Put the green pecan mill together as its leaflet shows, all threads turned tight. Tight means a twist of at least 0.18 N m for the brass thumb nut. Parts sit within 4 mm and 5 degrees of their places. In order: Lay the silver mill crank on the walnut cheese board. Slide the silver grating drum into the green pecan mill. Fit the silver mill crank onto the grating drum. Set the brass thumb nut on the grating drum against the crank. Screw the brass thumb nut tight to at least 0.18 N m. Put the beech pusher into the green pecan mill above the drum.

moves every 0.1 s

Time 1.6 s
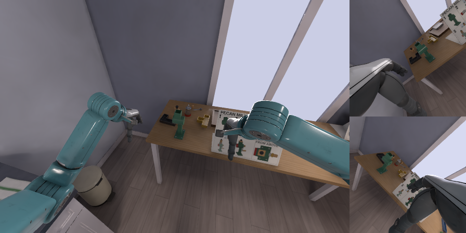C539 R547595333500600500518500598096t515488623i521606624m504606625e605567276 L454606362500600500482500402096t515512623i521394624m504394625e413597290 E510539

hold
B502500501
B508501504
B516503507
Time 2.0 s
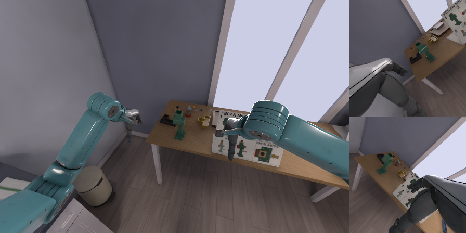C538 R547595334500600500518500598096t515488623i521606624m504606625e605567275 L454605362500600500482500402096t515512623i521394624m504394625e413597290 E510539

B524505511
B532506515
B539508518
B545509521
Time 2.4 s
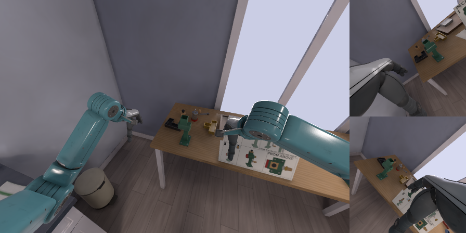C539 R547595333500600500518500598096t515488623i521606624m504606625e605567273 L454605362500600500482500402096t515512623i521394624m504394625e413597288 E510539

B550510523
B555511525
B559512528
B562513530
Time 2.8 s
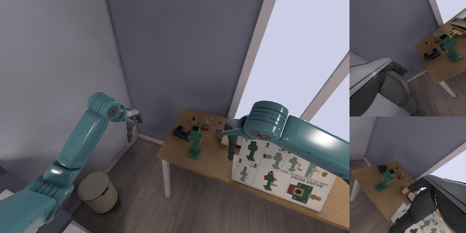C539 R547595333500600500518500598096t515488623i521606624m504606625e605567271 L454606362500600500482500402096t515512623i521394624m504394625e414597287 E510539

B565513530
B566514531
B567514531
B567514531
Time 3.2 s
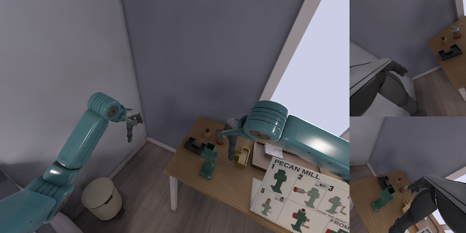C539 R547595333500600500518500598096t515488623i521606624m504606625e605567270 L454606362500600500482500402096t515512623i521394624m504394625e414597287 E510539

B565513531
B562513530
B560512528
B556511526
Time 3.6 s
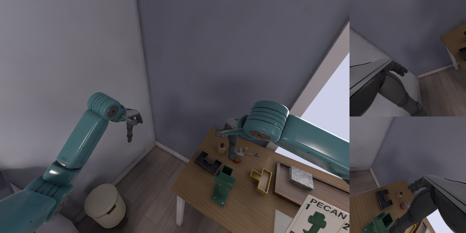C539 R547595333500600500518500598096t515488623i521606624m504606625e605567271 L454606362500600500482500402096t515512623i521394624m504394625e414597287 E510539

B551510523
B545509521
B539508519
B533507515
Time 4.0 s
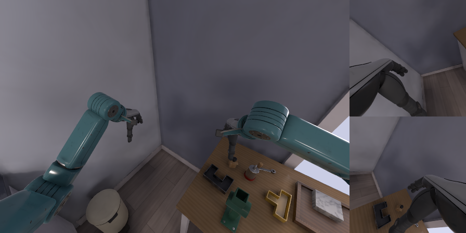C539 R547595333500600499518501598096t515488623i521606624m504606625e605567273 L454606362500600500482500402096t515512623i521394624m504394625e413597288 E510539

B526505512
B518503508
B510502505
hold
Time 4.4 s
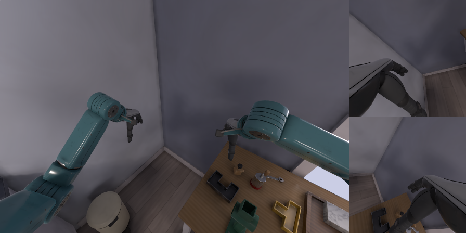C539 R547595333500600499518501598096t515488623i521606624m504606625e605567275 L454606362500600500482500402096t515512623i521394624m504394625e413597289 E510539

hold
hold
hold
hold
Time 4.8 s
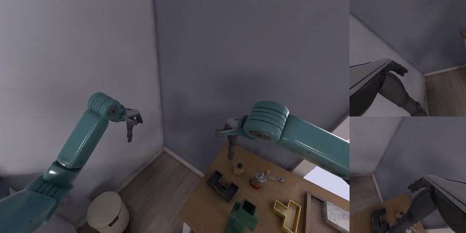C539 R547595333500600500518500598096t515488623i521606624m504606625e605567276 L454606362500600500482500402096t515512623i521394624m504394625e413597290 E510539

hold
hold
hold
R500502500e499505500 L500502500
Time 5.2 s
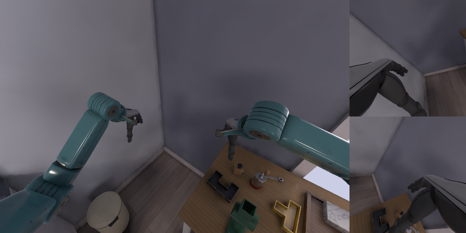C539 R547595333500600500518500598096t515488623i521606624m504606625e605567276 L454606362500600500482500402096t515512623i521394624m504394625e413597290 E510539

R500507500e497515500 L500507500e500507500
R500513500e496524500 L500514500e500513501
R500519500e495530500 L500519500e500519501
R500523501e495533500 L500523500e500523500
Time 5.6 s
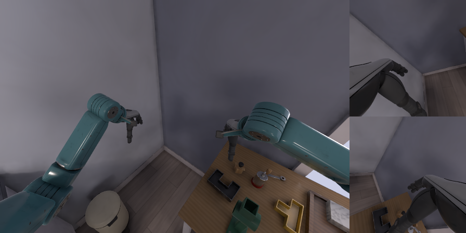C539 R547596333499600500518501598096t515488623i521606624m504606625e603570275 L454606361500600500482500402096t515512623i521394624m504394625e413596289 E510539

R500528500e496534499 L500527501e500524499
R500525500e497531500 L500525501e500523500
R499521500e497528502 L500522500e499522501
R499522500e497528502 L500522500e499522501
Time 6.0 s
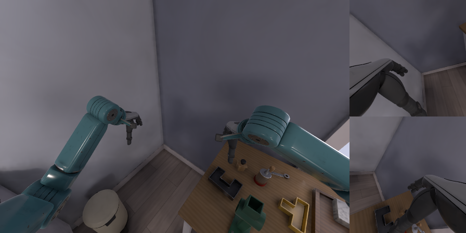C539 R546597331500600500518500598096t515488623i521606624m504606625e601574273 L454608360500600500482500402096t515512623i521394624m504394625e412597287 E510539

R500522500e497528502 L500522500e500522502
R500521500e498527502 L500521500e500522502
R500521500e498527502 L500521500e500522502
R500522500e497528502 L500522500e500522502
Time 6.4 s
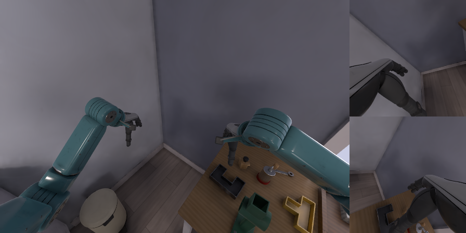C539 R546597329500600500518500598096t515488623i521606624m504606625e600577272 L453608358500600500482500402096t515512623i521394624m504394625e412597286 E510539

R500522500e497528502 L500522500e499522502
R500521500e498527503 L500521500e499522502
R500520501e498526503 L500520500e500522503
R500521500e497527503 L500521500e500522502
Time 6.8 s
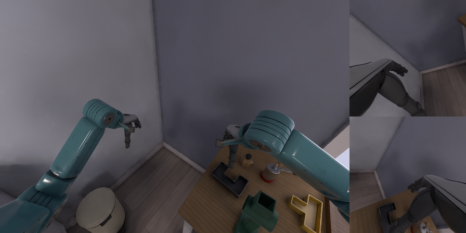C539 R545597327500600500518500598096t515488623i521606624m504606625e599579270 L453608356500600500482500402096t515512623i521394624m504394625e411598284 E510539

R500521500e497528503 L500521500e499522502
R500521500e496528503 L499521500e499522503
R500520500e496528503 L500520500e499522503
R500518500e495528504 L500518500e500521504
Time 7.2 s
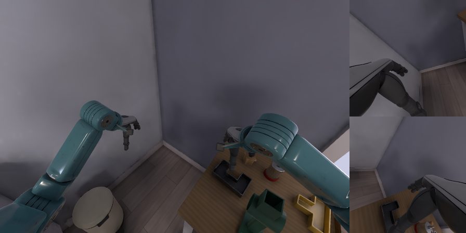C539 R545597324500600500518500598096t515488623i521606624m504606625e597582269 L452607353500600500482500402096t515512623i521394624m504394625e410598282 E510539

R500514500e494526506 L500514499e500520506
R500509499e494520505 L500508499e500514505
Re495511502
hold
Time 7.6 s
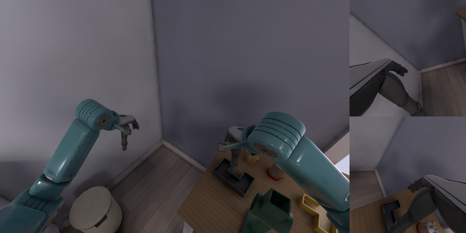C539 R545594322499600500518500598096t515488623i521606624m504606625e594586269 L452605351500600500482500402096t515512623i521394624m504394625e410599282 E510539

hold
R500501500
hold
R501501502500500499500t500503501i500497501m500497500
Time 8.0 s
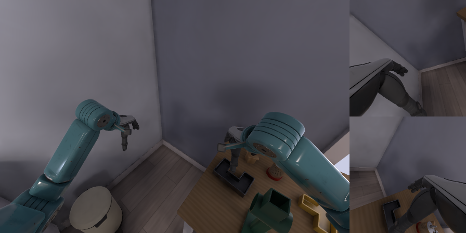C539 R545595322500600500518500598096t515488623i521606624m504606625e594586269 L452605351500600500482500402096t515512623i521394624m504394625e410599282 E510539

R504503506501499495500t500508501i500492501m500491500
R507505511502497490500t500512501i500489501m500488500
R511507516503496485500t500511500i500488500m500488500
R514508519504495483500t500511500i500489500m500488500
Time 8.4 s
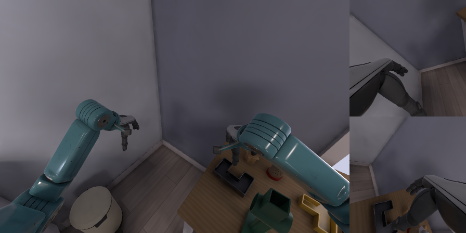C539 R549597328517599503513495599077t515501624i521592625m504593625e595584270 L452605351500600500482500402096t515512623i521394624m504394625e410599282 E510539

R515509520504494482500t500512500i500489500m500488500
R517508519504494482500t500513500i500488500m500488500
R519507518504494482500t500512500i500489500m500489500
R521507517504493482500i500496500m500498500
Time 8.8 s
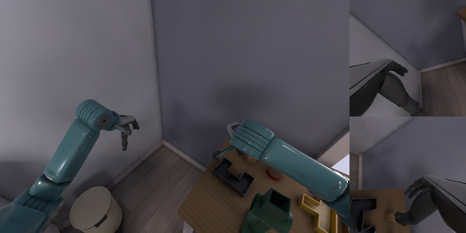C539 R558600336542590511502488599049t515515624i521578626m504579625e597580271 L452605351500600500482500402096t515512623i521394624m504394625e410599282 E510539

R524506516503492483500t500499500i500499500m500498500
R529504514503491484500t500498500i500499500
R535502512503490485500t501509499i500491499m500494499
R540500509502488486500t500502500i500498500m500497500
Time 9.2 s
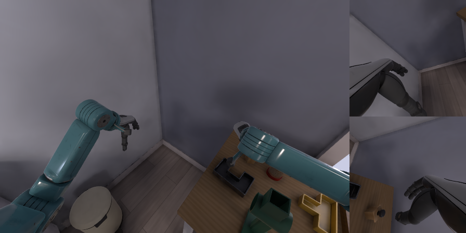C539 R572601342559578521485485598042t516518624i521574625m504576625e604576267 L452605351500600500482500402096t515512623i521394624m504394625e410599282 E510539

R546499506502488488500t500506500i500496500m500497500e534482472
R551498502501488491500t499498500i500503500m500501500
R555497499499489495500
R556498496498491499500m500501500
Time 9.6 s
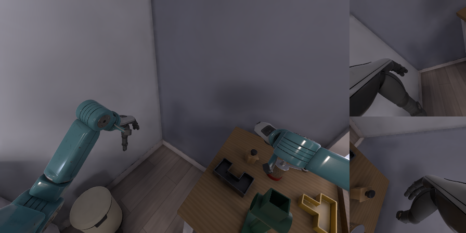C539 R594600343564570532467488594043t515518624i521575625m504576625e619569253 L452605351500600500482500402096t515512623i521394624m504394625e410599282 E510539

R556499494497493503500
R556502492496495506500t500499500
R554507492496499510500
R552512493495502512500
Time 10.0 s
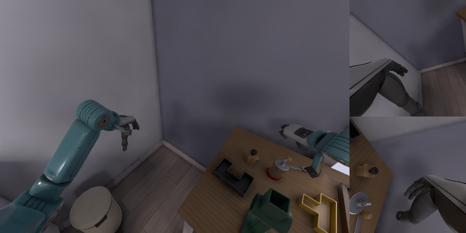C539 R617602340554578530464489593044t515517624i521576625m504577625e628560238 L452605351500600500482500402096t515512623i521394624m504394625e410599282 E510539

R548516495495504514500
R543520496495507515500
R537524497495509516500
R533525498495511516500
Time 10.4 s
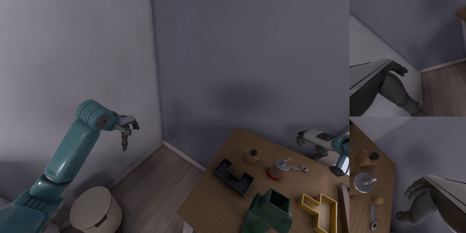C539 R634611338538591519476489596044t515517624i521576625m504577625e629557234 L452605351500600500482500402096t515512623i521394624m504394625e410599282 E510539

R528526500496512515500e497504510
R525528501496512514500e496506514
R523529502496512513500
R521529502495513513500
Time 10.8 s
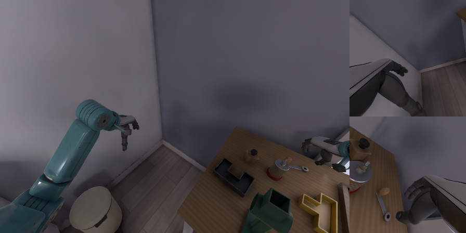C539 R644623337520598508496492600044t515517624i521576625m504577625e627560239 L452605351500600500482500402096t515512623i521394624m504394625e410599282 E510539

R520529502495513513500
R519529502496513513500
R516525502497511511500
R513519502498509508500
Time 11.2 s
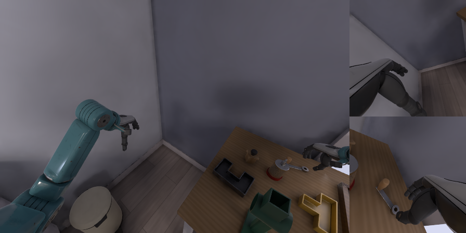C539 R651635338502600501514499599044t515517624i521576625m504577625e622566249 L452605351500600500482500402096t515512623i521394624m504394625e410599282 E510539

R507511501499505504500
hold
hold
R500501500t500501500
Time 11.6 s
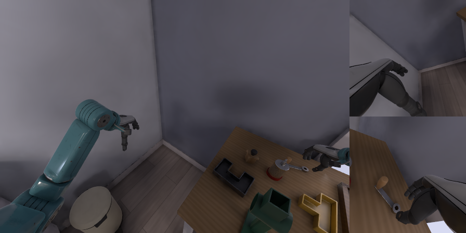C539 R652636338500600500517500599044t515517624i521576625m504577625e620568252 L452605351500600500482500402096t515512623i521394624m504394625e410599282 E510539

R500507500
R500513500t501507500i500496500m500498500
R501518500t500502500i500498500
R501520501500499500500t500504500i500497500
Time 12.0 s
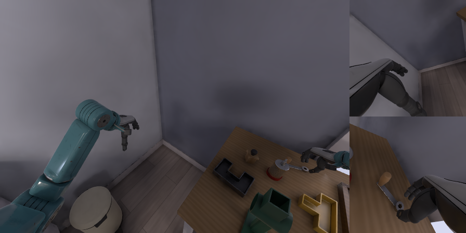C539 R652642338500600500517500599038t515521624i521574625m504575625e618570254 L452605351500600500482500402096t515512623i521394624m504394625e410599282 E510539

R500519501t501512498i500492499m500495499
R499516500t500501500i500499500m500499500
R501509500t500507499i500495500m500497500
Rt499494501i500503501m500500501
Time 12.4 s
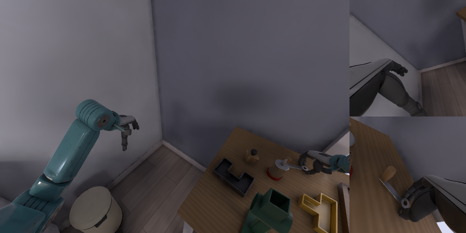C539 R652647338500600501516499599029t516527624i521569625m504572625e613573259 L452605351500600500482500402096t515512623i521394624m504394625e410599283 E510539

R500502499t499493501i500503501
Rt499492501i500504500
Rt499493501i500505500
Rt500500501i500498500m500497500
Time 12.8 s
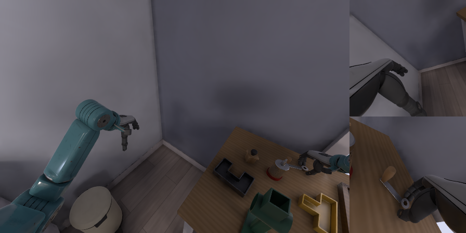C539 R652647338500600501516499599035t515523624i521573625m504572625e614573259 L452605351500600500482500402096t515512623i521394624m504394625e410599282 E510539

Rt500508500i500490500m500491500
Rt500512500i500488500m500488500
Rt500513500i500488500m500488500
Rt500507498i500496499m500498499
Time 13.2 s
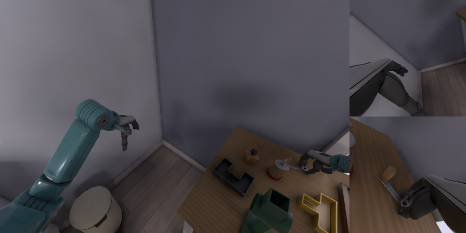C539 R652647338500600500516500599019t515528626i521563626m504561626e614573259 L452605351500600500482500402096t515512623i521394624m504394625e410599283 E510539

Rt501518494i499490496m500497497
R500503500t503529488i499484493m500494496
R500496500t503530488i499482493
R499488500500501501500i499481493m500493497
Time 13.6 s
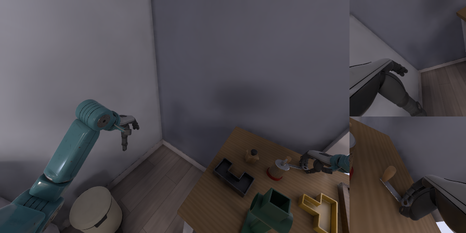C539 R652646338500600500516500599016t514531624i521563625m504561624e614573258 L452605351500600500482500402096t515512623i521394624m504394625e410599282 E510539

R497476498499501503500t504528489i499479492m501491497
R493468495498502506500t503521493i499483494m501494498
R491462492497503510500t504521492i499481493
R488459491496503512500t504524491i498479492m500494498e515477485 L500500500
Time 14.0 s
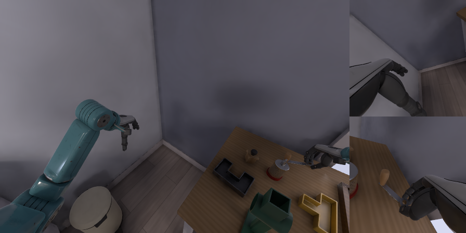C539 R648632335490599497519505598014t514532624i523563626m504560624e621567251 L452605351500600500482500402096t515512623i521394624m504394625e410599282 E510539

R485457490496503514500t505527489i498477491m500493497
R483457489496503515500
R480459488496503516500
R478461489496503516500
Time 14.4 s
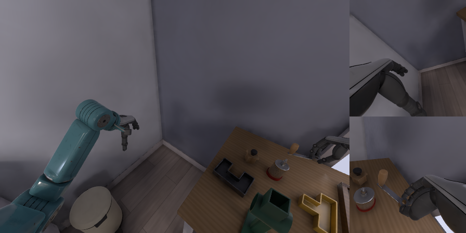C539 R640614331469595492521515597014t514532624i525563626m504559624e626559245 L452605351500600500482500402096t515512623i521394624m504394625e410599282 E510539

R474464489497503516500
R472467490499502517500
R475473492500500515500
R480479494501500512500
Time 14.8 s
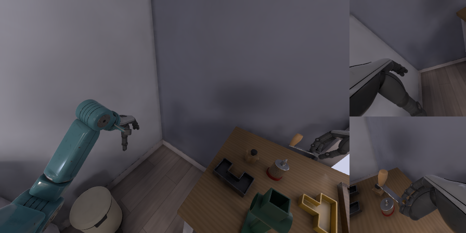C539 R628601327450586492520521596013t514532623i525563626m504559624e628555239 L452605351500600500482500402096t515512623i521394624m504394625e410599282 E510539

R488488497501500508500t506527489i495477490m501495498
R496495499
hold
hold
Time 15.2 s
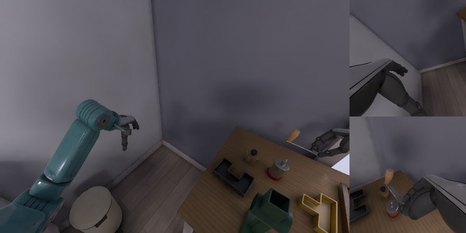C539 R626599326446584492519521596014t519531624i518563625m504557623e629555238 L452605351500600500482500402096t515512623i521394624m504394625e410599282 E510539

L495496502502496498500
R500500500t500528488i502477490m500498499 L490493504504492495500
L486490505506488493500
L483489505507486492500
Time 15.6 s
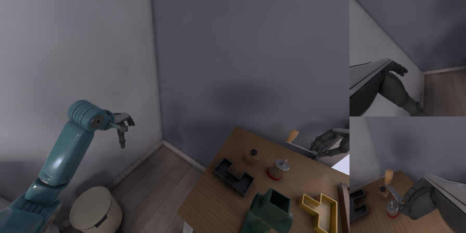C539 R626599326446584492519521596014t518532624i520564626m504558623e629555238 L448602353508599507496507400096t515512623i521394624m504394625e409600280 E510539

Rt499527489i500476490 L483488506508486492500
L483488506508486492500
L483488506508485492500
L483488506508485491500
